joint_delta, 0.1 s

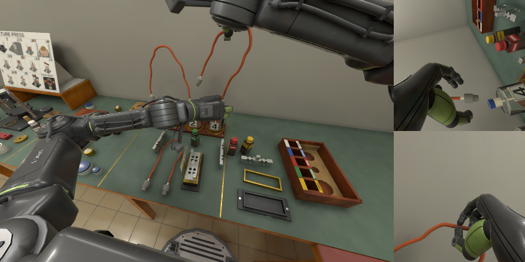R joints 117 12 -81 93 37 -89 78, 569 31 448, 70 -1 -71, 71 -1 70, 0, tips 18 37 107, 19 54 108, 7 45 63, -10 43 56, -22 42 51. L joints 75 45 -71 128 32 -49 -12, 509 39 220, 90 -4 -43, -1 99 -12, 54, tips 15 -12 124, 24 -81 125, 7 -81 125, -10 -40 66, -21 -39 60. Torso joints 318. Base. Head 13 45. Camera 102 19 509, 69 15 -71, 22 -98 0

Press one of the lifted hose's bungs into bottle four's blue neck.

Rt501508496i501494497m500500500r500500500l501500501 Lt500500500i500499500m500499500l500500500 B500500500 E499500
